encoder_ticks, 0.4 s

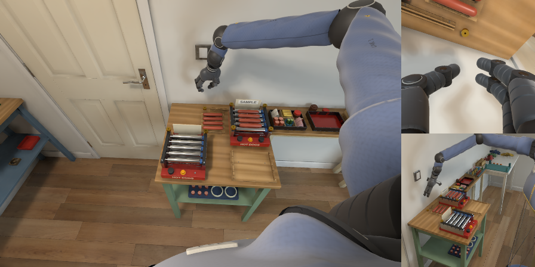R joints 92 44 -110 85 -53 -11 44, 965 -352 201, 40 3 -92, 6 100 6, 27, tips 0 -26 176, 15 24 178, -15 24 178. Torso joints 880. Base. Head -19 51. Camera 130 -33 870, 59 -20 -78, -33 -94 0
3098,2553,796,3019,1448,1919,2548,27,0,-26,176,15,24,178,-15,24,178,880,0,0,2048,1831,2626

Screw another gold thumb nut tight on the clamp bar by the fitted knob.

3064,2444,743,2817,1399,2095,2386,28,0,-26,176,15,24,177,-15,24,178,880,0,0,2048,1831,2626
